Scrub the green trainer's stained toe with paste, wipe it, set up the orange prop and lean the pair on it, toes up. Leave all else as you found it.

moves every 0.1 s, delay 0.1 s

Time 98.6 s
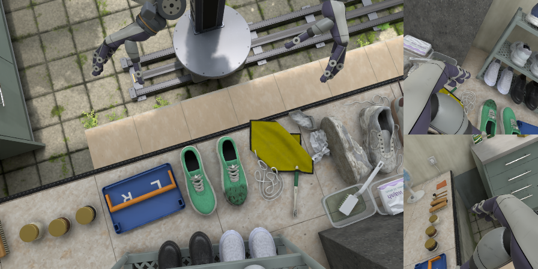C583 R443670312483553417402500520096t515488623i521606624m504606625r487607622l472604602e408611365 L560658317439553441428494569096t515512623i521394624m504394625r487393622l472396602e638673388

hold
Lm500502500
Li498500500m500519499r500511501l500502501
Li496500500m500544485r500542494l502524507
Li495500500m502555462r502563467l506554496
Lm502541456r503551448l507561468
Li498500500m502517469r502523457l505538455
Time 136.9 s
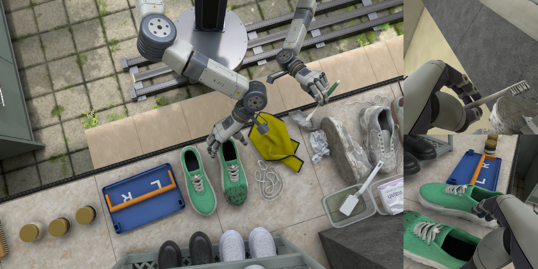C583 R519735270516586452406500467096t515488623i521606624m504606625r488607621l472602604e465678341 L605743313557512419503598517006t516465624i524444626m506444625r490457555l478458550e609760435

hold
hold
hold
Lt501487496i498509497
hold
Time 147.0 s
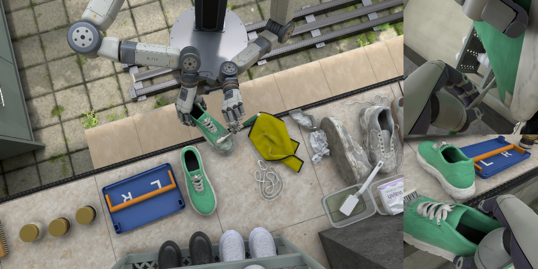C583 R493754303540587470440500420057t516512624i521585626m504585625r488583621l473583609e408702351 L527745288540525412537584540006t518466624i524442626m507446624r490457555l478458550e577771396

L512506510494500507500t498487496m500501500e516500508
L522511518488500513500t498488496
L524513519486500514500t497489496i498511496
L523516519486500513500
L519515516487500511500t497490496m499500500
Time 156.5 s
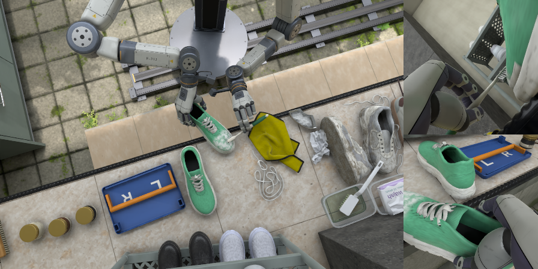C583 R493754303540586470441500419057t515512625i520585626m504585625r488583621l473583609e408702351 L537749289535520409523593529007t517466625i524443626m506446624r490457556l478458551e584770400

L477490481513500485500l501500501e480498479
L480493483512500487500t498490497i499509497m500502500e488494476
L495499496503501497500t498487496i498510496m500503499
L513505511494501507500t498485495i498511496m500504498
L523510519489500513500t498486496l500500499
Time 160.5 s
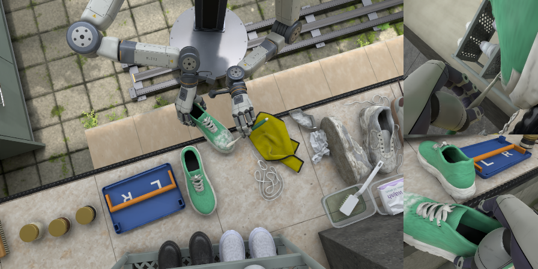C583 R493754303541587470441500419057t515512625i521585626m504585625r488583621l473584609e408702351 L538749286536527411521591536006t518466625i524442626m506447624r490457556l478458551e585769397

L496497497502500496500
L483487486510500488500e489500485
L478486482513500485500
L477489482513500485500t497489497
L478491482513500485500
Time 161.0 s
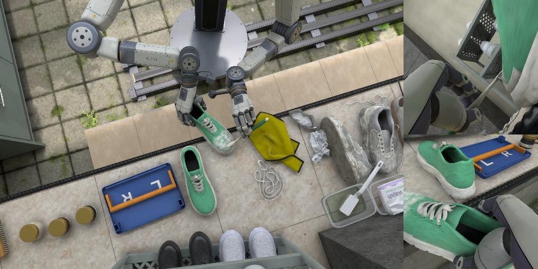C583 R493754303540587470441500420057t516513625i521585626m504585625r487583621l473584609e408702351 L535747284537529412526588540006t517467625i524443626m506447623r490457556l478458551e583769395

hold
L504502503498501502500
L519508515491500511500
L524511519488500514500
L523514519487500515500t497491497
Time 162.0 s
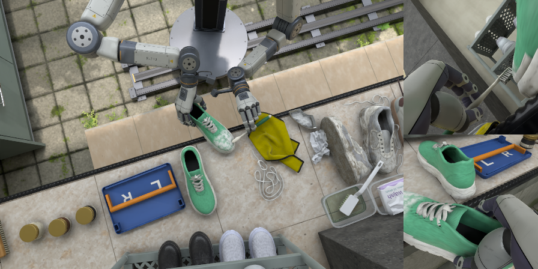C583 R493754303541587470441500419057t515513624i521585626m504585625r487583621l473584609e408702351 L542752290533521408507597524006t516466625i524443626m506447624r490457556l478458551e585770401

L499496501492496513500t499487496i498508497m500503498
L498493502491496512500t501487496m500504498
L496488505491497509500m500505498
L494481508493498505500t502490497i499506498e494499494
L492476510494498502500e499498492
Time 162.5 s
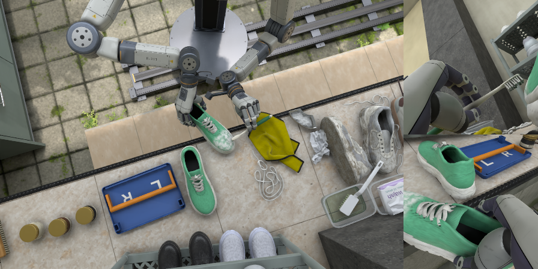C583 R493754303541586470441500419057t515513624i521585626m504585625r487583621l473584609e408702351 L541749291535513407485598508005t514466624i524445625m506445624r490457556l478458551e578772398

L492474510493498501500i498506498e497498493
L494481508
L497490504497499500500
hold
Lt502490498i499506498m500504498
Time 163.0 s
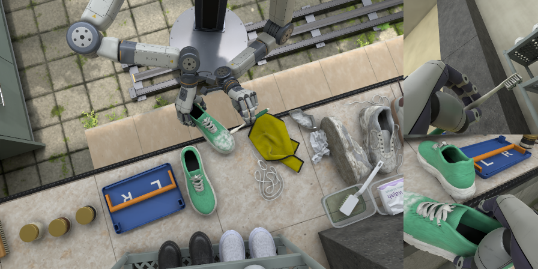C583 R493754303541586470441500419057t515513624i521585626m504585625r487583621l473584609e408702351 L538738295537505407482598499006t514466624i523445625m506446624r490457556l478458551e576771396

L500500500
L503499503
L518495514t502491497i499505498
L535490525t502492497m500503498
L546489529501499498500t502494498i499504499m500503499l500500501
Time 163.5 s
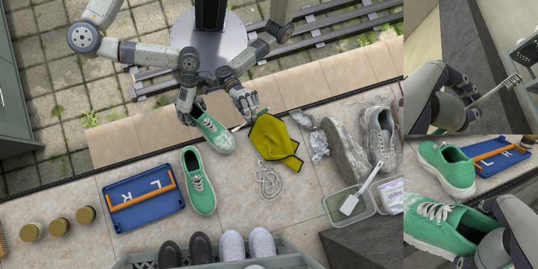C583 R493754303541586470441500419057t515513624i521585626m504585625r487583621l473584609e408702351 L540737297537505407482598498006t515466625i524445625m506446624r490457556l478458551e579771398

L549490526502497494500t502493498
L550494518504494490500t502489497i498506498m499504498
L549496510506492486500t502487496i498507497m499505497l501500500
L548499505506491484500
L546500503506491484500t502489497i499506498m500503498
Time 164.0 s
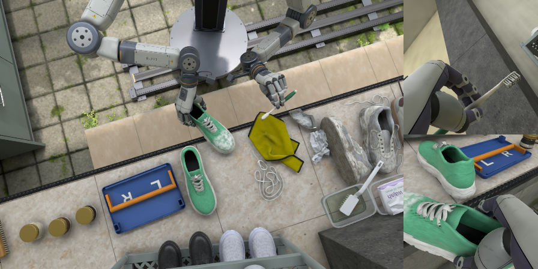C583 R493754303541586470441500419057t515513625i521585626m504585625r487583621l473584609e408702351 L565733309544505410495600503006t516466624i523445626m506447624r490457556l478458551e601766412

L546500503506491484500
L546501503506491484500t501490497e535474512
L547506503506491485500e534472512
L547513504505493488500
L543522505503496493500
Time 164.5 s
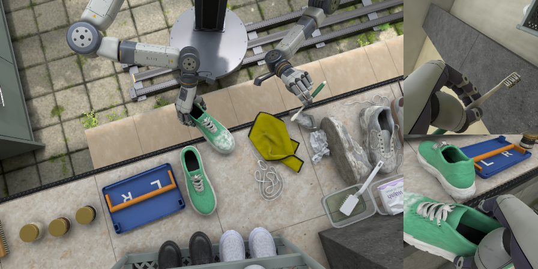C583 R493754303541586470441500419057t515513624i521585626m504585625r487583621l473584609e408702351 L590734311558500418522596516006t515466624i524444626m506446623r490457556l478458551e620753419

L535527505501498497500
L521520503t502491498
hold
hold
Rt500528494i499485499r501495500l500499500 Lm500503499
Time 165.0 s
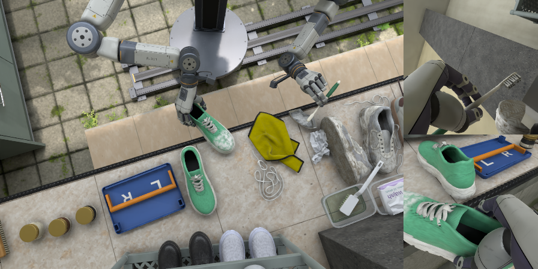C583 R493754303541586470441500419057t515513625i521585626m504585625r487583621l473584609e408702351 L605743313561498421528594519006t516466625i524445626m506446623r490457556l478458551e626746424

hold
L500505500502500500500t502492498i499505498
L500514500504502500500t502493498
L500521500505503499500
L500521500505503499500t501493498i499504498m500502499
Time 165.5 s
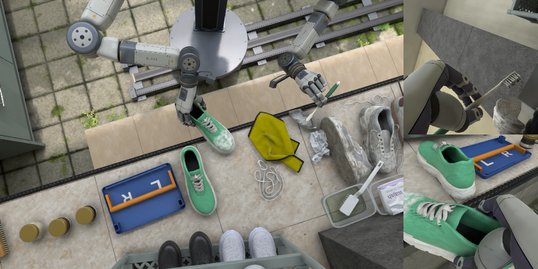C583 R493754303541586470441500419057t515513624i520585626m504585625r488583621l473583609e408702351 L604745313560500420528594521006t516466625i524444626m506446624r490457556l478458551e626746424

L500518500504502499500r500501501l500500501
L500513501
L500508501503500498500t501492498i499505499m500503499
L500503500507500494500t501491497r500500499
L500500500507501493500i498506498m500504498r500499499l500500499
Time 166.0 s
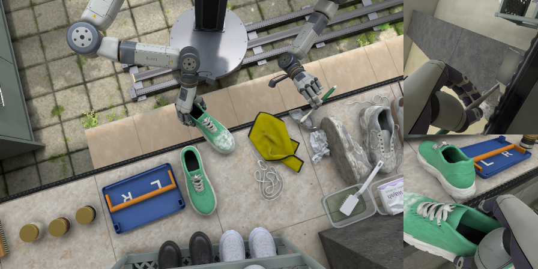C583 R493754303541586470441500419057t515513624i520585626m504585625r488583621l473583609e408702351 L604754313558504419531591526006t516466625i524444625m506446624r490458557l478458552e626746425

L500500500504501496500m500503498
Lt501492498
L500500500
Lt501490497
Lt500489497
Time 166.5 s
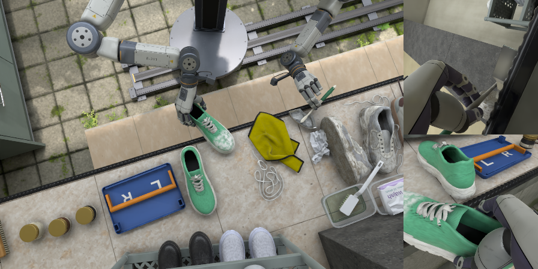C583 R493754303541586470441500419057t515513624i520585626m504585625r488583621l473583609e408702351 L604754313557506418537587532006t517467625i523444625m506447623r490457556l478458551e629743426

L500500500497499503500
L500500500492499508500
L500501500488499511500
L500501500487500512500
L500495500490499508500
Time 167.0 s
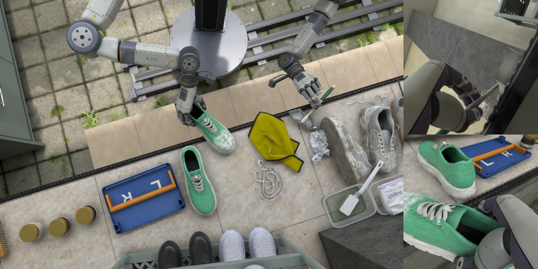C583 R493754303541586470441500419057t515513624i520585626m504585625r488583621l473583609e408702351 L604754313558503419528593524006t516466624i523444626m506446623r490457556l478458551e625747425

L500484500496498501500
L500476500501497496500
L500473500503497494500
L500479500502498495500
hold
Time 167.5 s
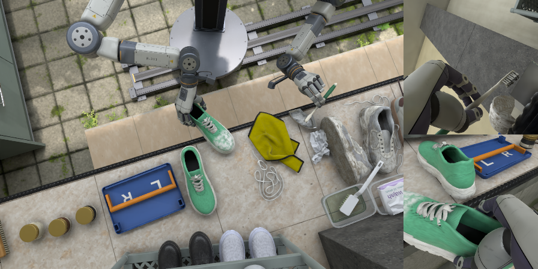C583 R493754303541586470441500419057t515513624i520585626m504585625r488583621l473583609e408702351 L604746313561499420526595519006t516466624i523444626m506446623r490457556l478458551e625748424

L500498500
hold
hold
L488484498e500501495
L474469496499501502500e495506491
L460469495498504507500e485517487
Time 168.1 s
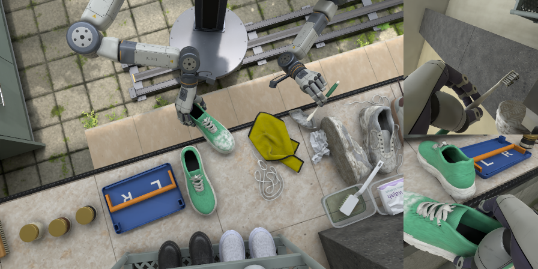C583 R493754303540586470441500419057t515513624i520585626m504585625r488583621l473583609e408702351 L603741312561498421528594519006t516466624i523444626m506446623r490457556l478458551e626747424

L454482495496506511500e474526486
L452492495494508514500e468529484
L452498495493509515500
L452501495493509516500
L452502494494509516500
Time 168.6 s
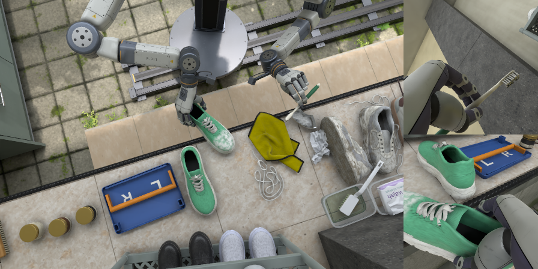C583 R493754303540586470441500419057t515513624i520585626m504585625r488583621l473583609e408702351 L580732309552503415510599510006t516466624i523444626m506446623r490457556l478458551e612759416

L452502492494509515500t501490497m499504498
L451503490494509514500
L456504488495507511500t501489497m499505498
L462506486497504506500t502487496i499507497
L469507484499502503500t501489497i499507498r500500499
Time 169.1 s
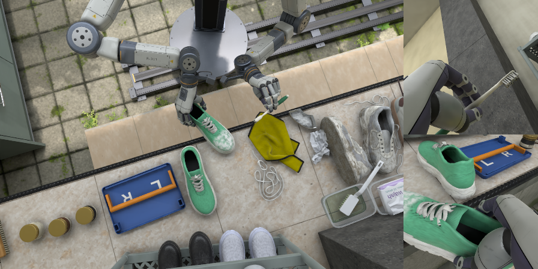C583 R493754303540586470441500419057t515513624i520585626m504585625r488583621l473583609e408702351 L554733304538505408485599499006t516466624i523444626m506447623r490457556l478458551e592769406

L471508483t501490497i499506498m500503498
L472508482
L473507482i499505498
L483505489t501491497
L494502496
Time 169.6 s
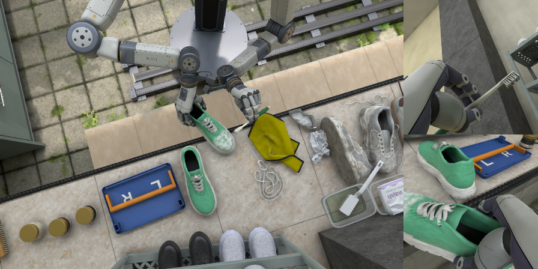C583 R493754303540586470441500419057t515513624i520585626m504585625r488583621l473583609e408702351 L539737295537505407483598498006t516466624i523444626m505446623r490457556l478458551e577771397

Lt501490497
Lt501489497i499506498m500504498
Lt501488497m500505498
Rt499528494
hold
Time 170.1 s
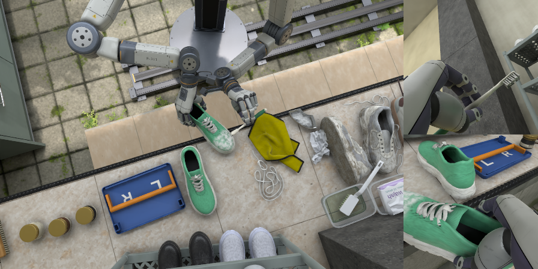C583 R493754303541586470441500419057t515513624i520585626m504585625r488583621l473583609e408702351 L537738294537505407483598498006t516466624i524444625m506447623r490457556l478458551e576771396

L501500500t501489497
Lt501490497m500504498
Lt501491497i499505498
hold
Lt501492498
hold
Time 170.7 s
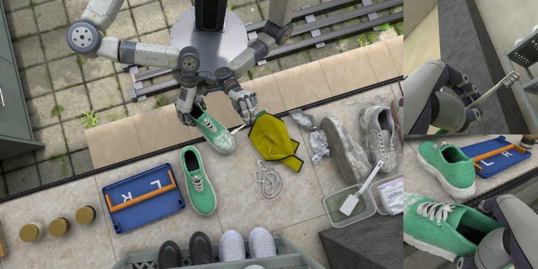C583 R493754303541586470441500419057t515513624i520585626m504585625r488583621l473583609e408702351 L537738294537505407483598498006t516466624i524444625m506447623r490457556l478458551e576771396

L498503500502501497500t501490497
L494508499505501490500
L491512499507502485500
L489514498508502484500
L489514498509502484500
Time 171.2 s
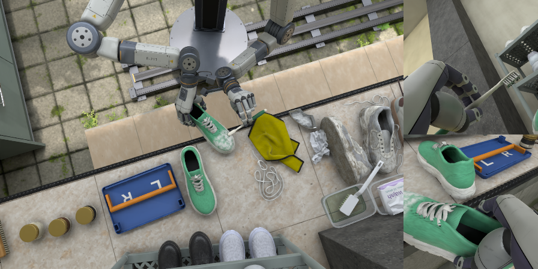C583 R493754303541586470441500419057t515513624i520585626m504585625r488583621l473583609e408702351 L535741294536506407495600504006t516466624i524444625m506447623r490457556l478458551e578771397

L489513498509502484500
L492510498509502486500
L496506499509501490500
L500502500510500493500
L501501500511500495500
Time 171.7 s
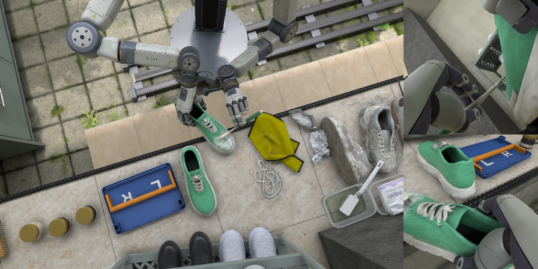C583 R493754303541586470441500419057t515513624i520585626m504585625r488583621l473583609e408702351 L531747293536512407520596520006t516466624i524444625m506447623r490457556l478458551e581771398

L496498496512500493500t500489497i499507498m500504498
L487493488513500489500t499487496i498509497m500505498e488500491
L479490482513500487500t499485496i498510497e486497478
L476491480514500486500t498486496e490492466
Lt498487496i499508497m499503498e500492474
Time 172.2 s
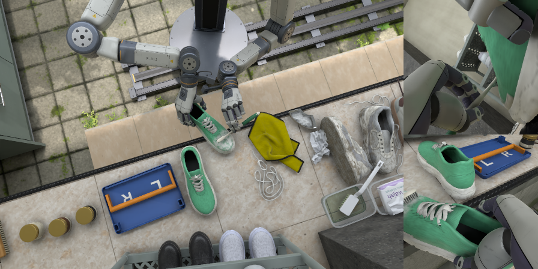C583 R493754303540586470441500420057t515513624i520585626m504585625r488583621l473583609e408702351 L527745289539526412534585540005t518466625i524443626m506448623r490457556l478458551e577771396

L505502504498500501500t498489496
L519508516490500510500t498492497i499506498m500502499
L523510520487501514500t497493498
L523513519486501514500t496491497
L522516518485500514500t496489497i498509497
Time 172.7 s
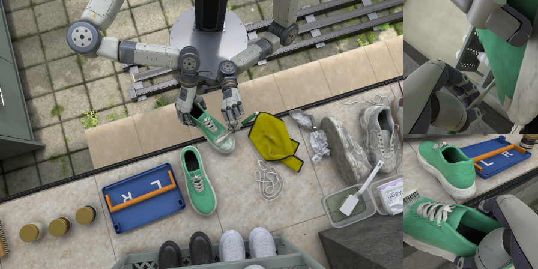C583 R493754303541586470441500419057t514512624i520585626m504585625r488583621l473583609e408702351 L528746291538524411530588537006t518466625i524442626m506448623r490457556l478458551e582770395

L512510510491500507500
L496497497503500497500t496490497
L484487486511499489500i499507498
L478485482514500486500t496491497
L477489481514500486500t496492497e479499481
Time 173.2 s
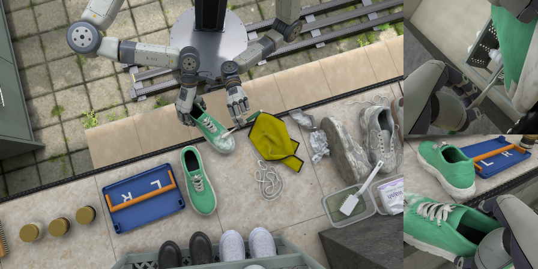C583 R493754303540586470441500419057t515513624i520585626m504585625r488583621l473583609e408702351 L531747293537521409526591532006t517466625i524442626m506448623r490457556l478458551e584770398

L477491480514500486500m500501499e482495474
L487496489t496493498i499506498e493495482
L505502504498500502500t496492497i499507497e509500502
L519508516490501511500t497490497m499503499
L523510520486501514500t497489497i499508497
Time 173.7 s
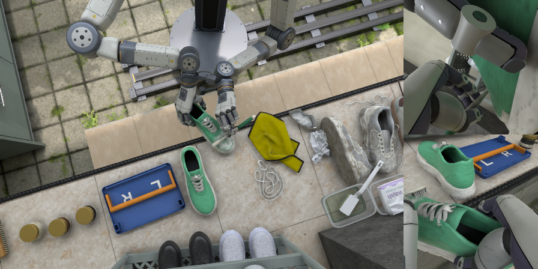C583 R493754303541586470441500419057t514512624i520585626m504585625r488583621l473583609e408702351 L524744287541529413538581545006t517466625i524442626m506447623r490457556l478458551e578769390

L523513519486500514500t497486496i498510497m499504498
L522516518486500513500t497485495m500504498
L517513514486499513500t497486495
L508506508488498514500t496488496i499509497m500503499
L501500502489497515500t496490497i499508497
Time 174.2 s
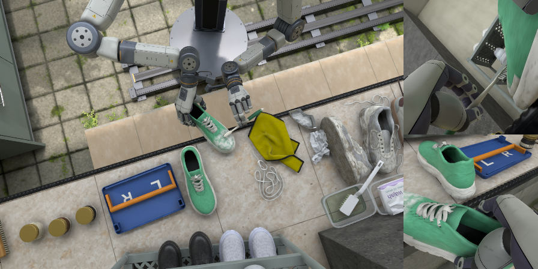C583 R493754303541586470441500419057t514512624i520585626m504585625r488583621l473583609e408702351 L534750296535516408517596523005t517465624i523442626m506448623r490457556l478458551e587770399

L500497499490497515500
L500494496491497514500t498491497i499506498m500503498
L502489491493497512500t500491497i499504499
Rt501528494i501486499 L501488490495498509500
L501493494t501494498i500502499m500503499
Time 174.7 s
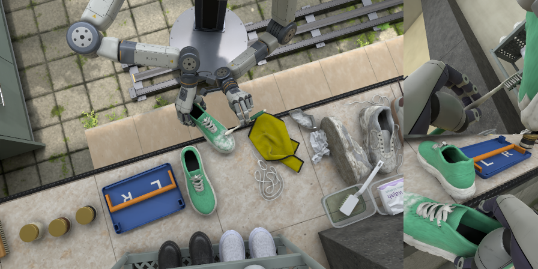C583 R493754303541586470441500419057t514512624i520585626m504585625r488583621l473583609e408702351 L535747295536508407491599505006t514466624i524445625m506446624r490457556l478458551e579771396

Li500503499r500500501
Lt501492498
Lt501491498i499504499m500504498
L499500500501500499500m500505498r499500500
L497501499505500495500
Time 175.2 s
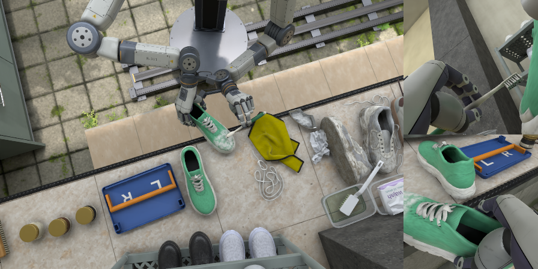C583 R493754303540587470441500419057t515512624i521585626m504585625r488583621l473583609e408702351 L535746293537508407487599503006t515466624i524444626m506446624r490457557l478458551e577771394

L495501497510500491500m500504498r500500499
L494501497513500489500t501492498
L494502497513501488500t501493498i499503499m500503499
L497502499511502488500t501494498m500502499r500500501l501500501
L500502500509504487500
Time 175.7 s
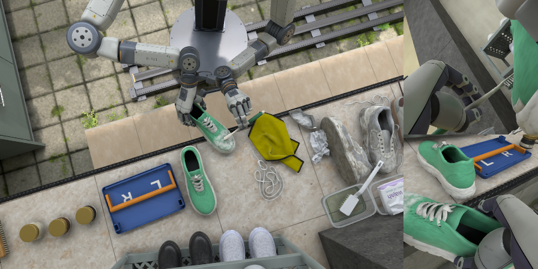C583 R493754303541586470441500419057t515512624i521585626m504585625r488583621l473583609e408702351 L533747292538518409502598520006t515466625i524444626m506446624r490457556l478458551e578771396

L501502500508505487500r500501502l501501502
L499501499508504487500
Rt502528495i499486499r500495500 L491496492510502487500t499492498i499505498e502497493
L483491485513501486500t499490497i499507497m499503499r500499499l500499499
L477490481514501485500t498488497i499508497
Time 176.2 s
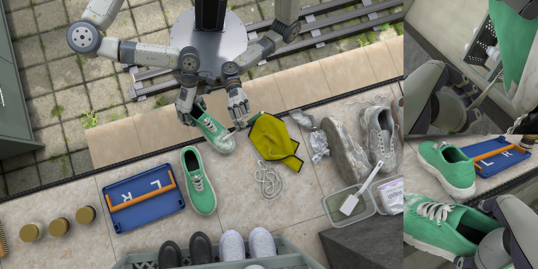C583 R493754303540587470441500419057t515512624i521585626m504585625r488583621l473583609e408702351 L532747291538524411526590535007t517467625i524443626m506447623r490458558l479459553e583770396

L479493483513501487500t498487496i498509497r500499498
L494499496504501497500t498486496m500503499l500500499
L512505510493500507500t498487496
L522510518487500513500t498488496
L524512519486500514500t497490497i499508497m500502498
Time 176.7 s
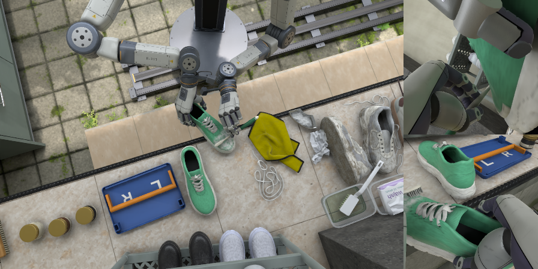C583 R493754303540587470441500419057t515512624i521585626m504584625r488583622l473583609e408702351 L527745287540529413535583544006t517466625i524442626m506448624r490457556l478459551e578770392

L522515519486500513500t497491497
L518515516488500511500t497492497m500502499
L504504504497500502500t497491497
L489491490507499493500t497489496i498509497
L480485483513499487500t497487496i498510497m500503499e482501485
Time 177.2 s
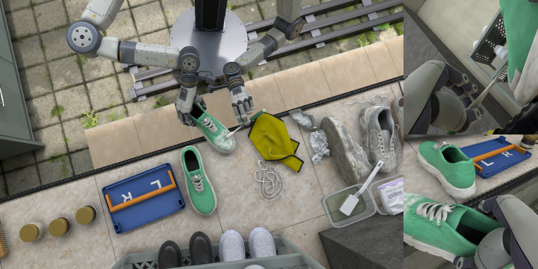C583 R493754303540587470441500419057t515512624i521585626m504584625r488583622l473583609e408702351 L536750294535519408519595527006t517466624i524442626m506448623r490457556l478459551e586770400

Rt500529494i500486499m500492499 L477486481515500486500t497486496e480500481
L478490480514501486500e480498478
L481493483512501488500t497487496i499509497e486495477
L495499496503500496500t497489497i499508497m500502499e501497492
L512505511493500507500t497491497i499507497m500501499
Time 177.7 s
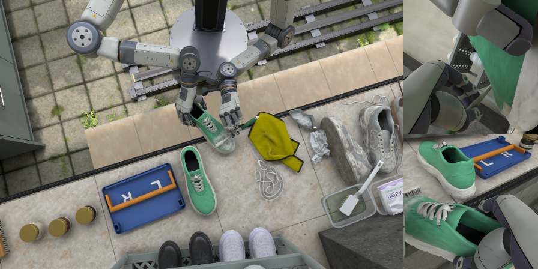C583 R493754303540587470441500419057t516512624i521585626m504584625r488582622l473583609e408702351 L525744285541531414538580547006t517466625i524443626m506448624r490457556l478459551e576769391

L522511519488500513500t497492498
L524512520486500514500t496493498i499507498
L522515519486500513500
L520516517486500513500t496492497
L512510511487499513500
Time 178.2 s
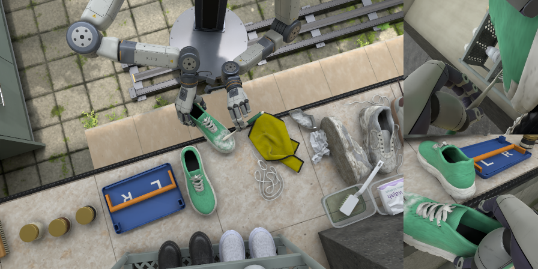C583 R493754303541586470441500419057t515512624i521585626m504584625r488583622l473583609e408702351 L534748293536522409522593531007t517466625i524442626m506447623r490457556l478459551e585770399

L505502504488497514500
L500498500489497515500
L499496499490497515500t498491497
L501491494492497513500t500490497i499506498m500504499
L502488489494497511500t501489497m500505498
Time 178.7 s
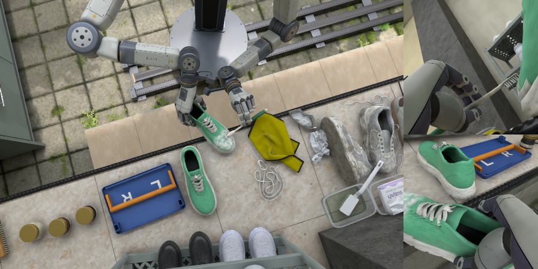C583 R493754303541586470441500419057t515512624i521585626m504584625r488583622l473583609e408702351 L537750295536511407496599510006t514466624i524445626m506446624r490457556l478459551e581771399

L501491491497498507500t502491498i499504498
Lt501493498i499503499m500504498
Lt501493498
Lt501493498i499503499
Lr500500501l501500501
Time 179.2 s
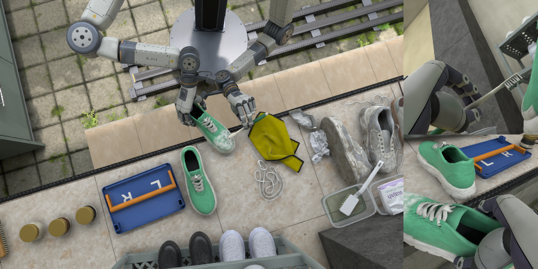C583 R493754303540586470441500419057t515512624i521585626m504584625r488583622l473583609e408702351 L537746292537510408485599504006t514466624i524445626m507446624r490457556l478459551e576771395

L499501499502500497500
L496501496506499493500
L494501494510499490500
L493501493511499489500
L495502495511500488500t502493498
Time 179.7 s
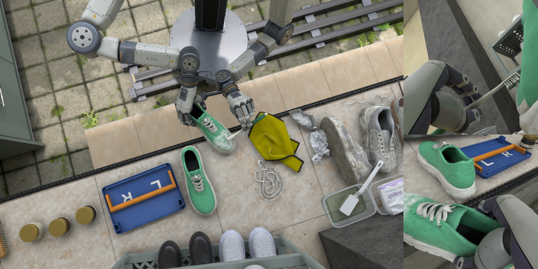C583 R493754303541586470441500419057t515512624i521585626m504584625r488583622l473583609e408702351 L536747291539514409493599512006t515466624i524445626m507446624r490457557l479459552e576771395

L497502498510503487500
L500501500510506486500
L501501501510508486500
L496498496511506486500t500492498i499505498
L487493489513503485500m499502499r499500499e498498490
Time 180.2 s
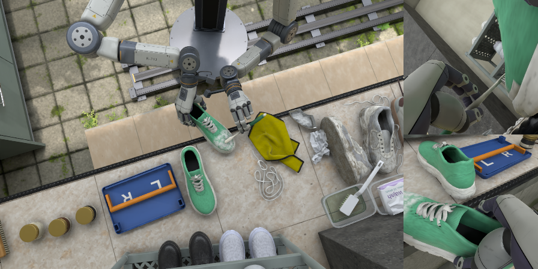C583 R493754303541586470441500419057t515512624i521585626m504584625r488583622l473583609e408702351 L535748290538522410518594530006t517467625i524443626m507447623r490457557l479459552e582770397

L479490483514501485500t499490497i498507497l500500499e485498481
L476491480514501485500t499488497m499502499e480497476
Lt499487496i498509497m500503498r500500499
L505502503498500503500t499486496
L518508516490500511500m500504498
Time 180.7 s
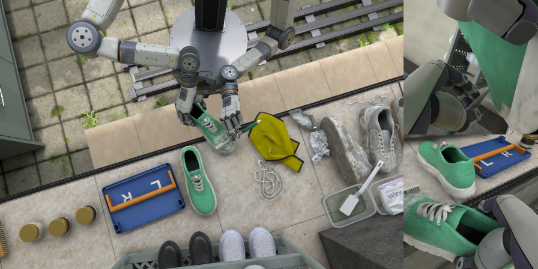C583 R493754303540586470441500419057t515512624i521585626m504584625r488583622l473583609e408702351 L527744282541531414539579548006t517466625i524443626m506447623r490457556l478459551e577769390

L523511520487500513500t498487496
L523513519486500514500t498489497
L522516518486500514500i498509497m500503499
L512510510t497490497m500502499
L496497497502500497500i499508497
